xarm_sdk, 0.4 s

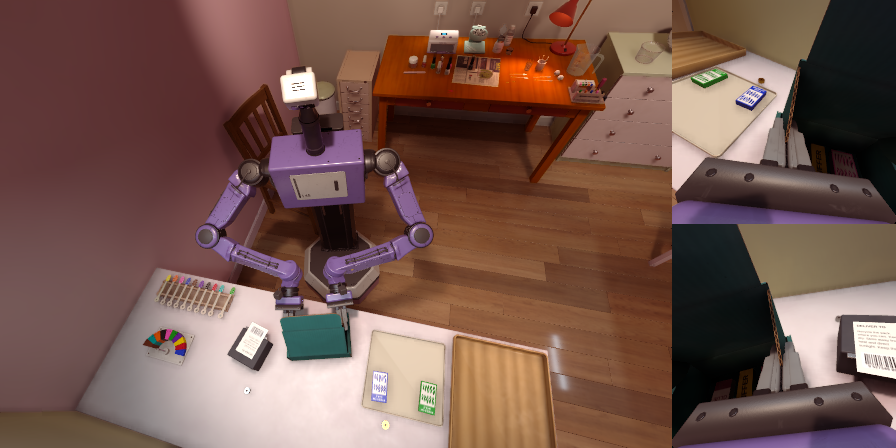R 586 -145 910, 93 -4 -37, -6 -100 -4, 6. L 581 54 911, 92 10 -37, 12 -99 4, 6. Base. Camera 830 133 2028, -52 -7 -85, 2 100 -10
right.set_servo_cartesian([586.0, -144.8, 909.9, -174.0, -68.2, -9.2])
right.set_gripper_position(57)
left.set_servo_cartesian([580.8, 54.5, 910.5, 174.4, -68.1, 12.0])
left.set_gripper_position(56)
base.move(0.0, 0.0, 0.0)

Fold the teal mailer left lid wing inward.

right.set_servo_cartesian([575.6, -150.2, 887.5, -176.3, -82.2, -3.0])
left.set_servo_cartesian([569.9, 58.5, 888.7, 178.0, -82.3, 4.0])
left.set_gripper_position(53)
